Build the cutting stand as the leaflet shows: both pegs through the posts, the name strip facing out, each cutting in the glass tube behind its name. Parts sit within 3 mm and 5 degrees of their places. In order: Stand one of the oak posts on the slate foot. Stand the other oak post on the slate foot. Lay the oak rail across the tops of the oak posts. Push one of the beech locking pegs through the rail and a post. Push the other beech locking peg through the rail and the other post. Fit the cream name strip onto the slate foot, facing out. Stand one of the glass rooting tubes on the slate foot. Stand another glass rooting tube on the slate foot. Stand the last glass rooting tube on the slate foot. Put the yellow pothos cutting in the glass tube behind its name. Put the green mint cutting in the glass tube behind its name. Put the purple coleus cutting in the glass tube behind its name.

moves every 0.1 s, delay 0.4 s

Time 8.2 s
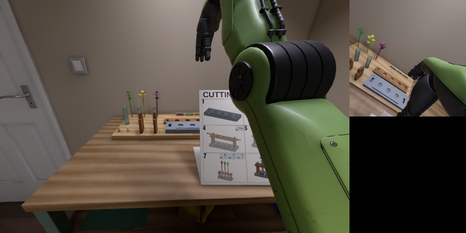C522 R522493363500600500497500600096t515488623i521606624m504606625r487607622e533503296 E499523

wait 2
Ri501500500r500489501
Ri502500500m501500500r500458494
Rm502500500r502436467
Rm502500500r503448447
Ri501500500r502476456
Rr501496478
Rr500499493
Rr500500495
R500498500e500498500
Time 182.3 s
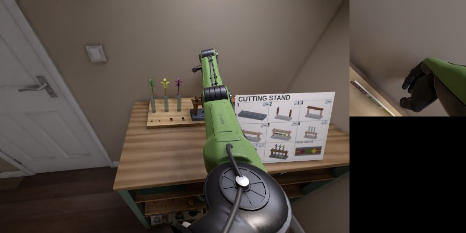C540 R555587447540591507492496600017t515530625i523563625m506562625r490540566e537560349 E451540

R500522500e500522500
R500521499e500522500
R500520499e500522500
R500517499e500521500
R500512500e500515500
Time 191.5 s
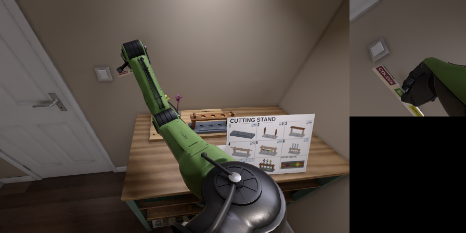C540 R446556422504581559437456564000t515539625i524554626m506554626r490543556e492579339 E451540

B500500545
R498500499 B500500554
B500500562
R499500499 B500500569
B500500575
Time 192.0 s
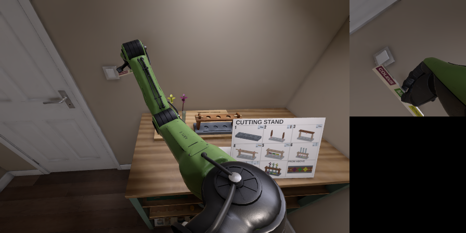C540 R445556422504581559437456564000t515539625i524554626m506554626r490543556e490579339 E451540

B500500578
R499499499 B500500581
B500500582
R500499499500500500500 B500500581
B500500578
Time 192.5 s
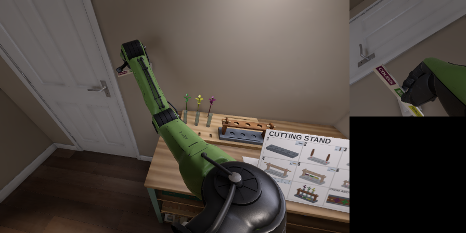C540 R445557421504581559437456564000t515539625i524554626m506554626r490543556e489579339 E451540

B500500574
B500500569
B500500562
B500500554
B500500545
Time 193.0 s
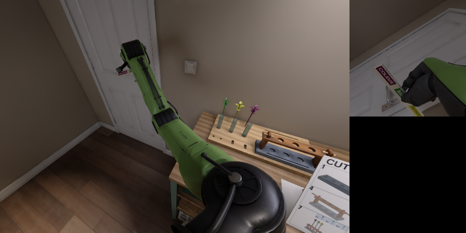C540 R445556421504581559437456564000t515539625i524554626m506554626r490543556e489579339 E451540

R501500500 B500500535
B500500524
B500500513
R502499501 B504500504
B514500500
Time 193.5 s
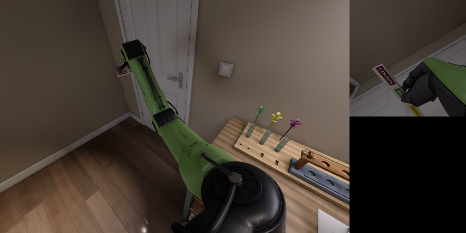C540 R445556421504581559437456564000t515539625i524554626m506554626r490543556e491579339 E451540

R500500501500500500500 B529500499
B543500499
B553500499
B558500500
B558500500
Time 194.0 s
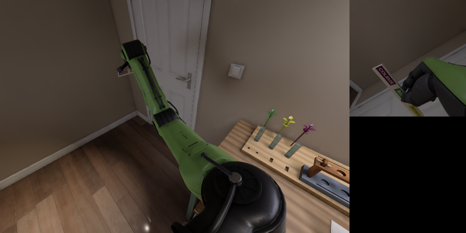C539 R445556422504581559437456564000t515539625i524554626m506554626r490543556e489579342 E451540

B554500500
B544500500
B531500500
B516500500
B504500498
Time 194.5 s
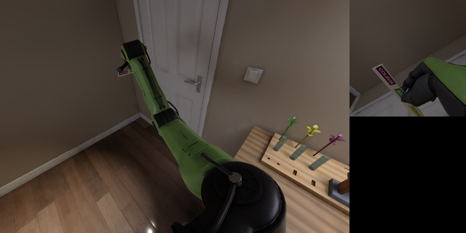C540 R446557422504581559437456564000t515539625i524554626m506554626r490543556e491579341 E451540

B499500493
B499500487
B500500481
B500500475
R500501501 B500500469
